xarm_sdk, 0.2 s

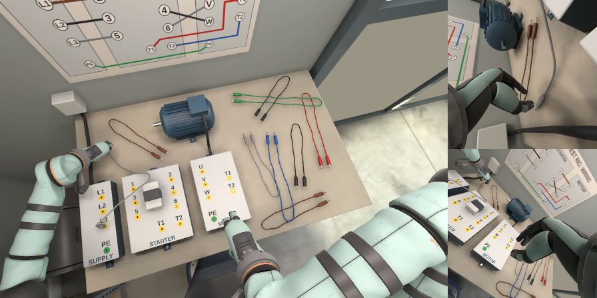R 305 -28 297, 0 1 -100, 100 0 0, 19, tips 13 24 104, 18 55 105, 3 55 105. L 674 306 52, 45 21 -87, -43 90 0, 10, tips 13 -23 104, 13 -55 105, 6 -36 62. Base. Camera 336 12 781, 31 -14 -94, -26 -96 6
right.set_servo_cartesian([305.1, -28.4, 296.7, 179.9, -0.3, 89.8])
right.set_gripper_position(201)
right.move_thumb(12.9, 23.5, 104.3)
right.move_index(17.7, 54.9, 105.3)
right.move_middle(3.5, 55.4, 105.3)
left.set_servo_cartesian([674.0, 305.5, 51.7, -179.9, 29.8, -154.3])
left.set_gripper_position(102)
left.move_thumb(12.9, -23.5, 104.2)
left.move_index(13.1, -55.1, 105.4)
left.move_middle(5.6, -36.4, 62.1)
base.move(0.0, 0.0, 0.0)

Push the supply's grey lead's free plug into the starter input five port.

right.set_servo_cartesian([305.2, -28.4, 296.5, 179.9, -0.4, 89.8])
right.set_gripper_position(208)
right.move_thumb(12.7, 22.8, 104.7)
right.move_index(17.7, 55.2, 105.7)
right.move_middle(3.5, 55.6, 105.4)
left.set_servo_cartesian([674.0, 305.6, 37.5, -179.9, 29.9, -154.3])
left.set_gripper_position(106)
left.move_thumb(13.3, -23.4, 104.0)
left.move_index(13.2, -55.2, 105.4)
left.move_middle(5.6, -36.4, 62.3)
base.move(-0.1, 0.0, 0.0)
